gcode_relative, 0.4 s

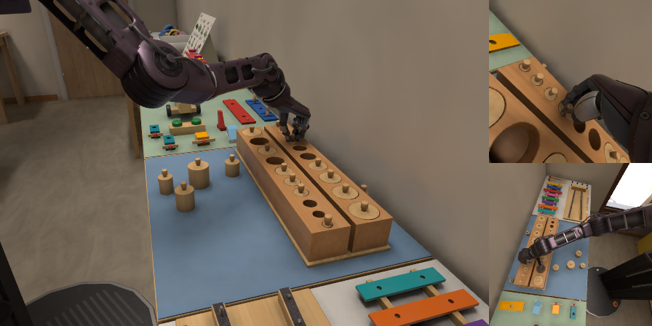R 554 -338 81, 1 0 -100, 93 -37 1, 6, tips 13 30 105, 20 47 105, 5 50 106, -9 36 48, -18 35 44. Base. Camera -116 -827 423, 64 62 -45, 70 -72 -1

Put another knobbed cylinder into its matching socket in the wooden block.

G91 G1 X-3.7 Y1.9 Z21.8 A0.0 B0.1 C1.0 S25.9
M100 (thumb) 0.1 -11.9 0.2
M100 (index) 0.3 15.1 0.3
M100 (middle) 0.0 12.1 0.3
M100 (ring) 0.1 -1.1 4.1
M100 (little) 0.7 -2.0 2.1
